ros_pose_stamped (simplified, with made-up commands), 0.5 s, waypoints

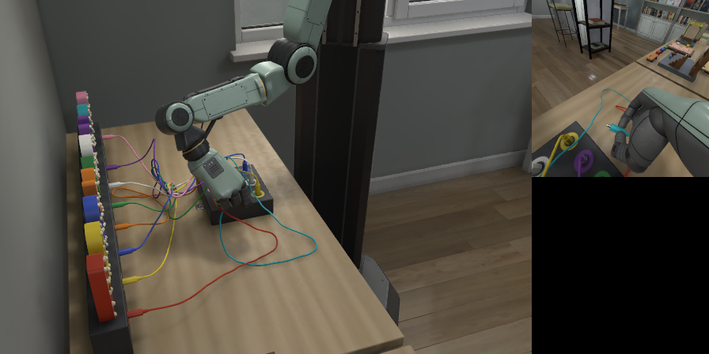R 418 -164 95, -41 8 -91, 58 80 -19, 0, tips 22 42 128, 25 67 131, 8 54 75, -14 52 67. Base. Camera 1432 187 840, -82 -22 -53, -26 97 -1
pose: {position: {x: 0.4176, y: -0.1637, z: 0.0945}, orientation: {x: -0.318, y: -0.924, z: 0.029, w: 0.210}}
gripper: {position: 0.0000}
thumb: {thumb_x: 0.0216, thumb_y: 0.0420, thumb_z: 0.1283}
index: {index_x: 0.0245, index_y: 0.0669, index_z: 0.1309}
middle: {middle_x: 0.0080, middle_y: 0.0542, middle_z: 0.0755}
ring: {ring_x: -0.0136, ring_y: 0.0517, ring_z: 0.0669}
base: {forward: 0.0000, left: 0.0000, turn_left: 0.000}

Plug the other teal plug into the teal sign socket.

pose: {position: {x: 0.3972, y: -0.1691, z: 0.1438}, orientation: {x: -0.473, y: -0.845, z: 0.056, w: 0.241}}
thumb: {thumb_x: 0.0245, thumb_y: 0.0607, thumb_z: 0.1185}
index: {index_x: 0.0288, index_y: 0.0490, index_z: 0.1190}
middle: {middle_x: 0.0080, middle_y: 0.0535, middle_z: 0.0760}
ring: {ring_x: -0.0136, ring_y: 0.0512, ring_z: 0.0673}
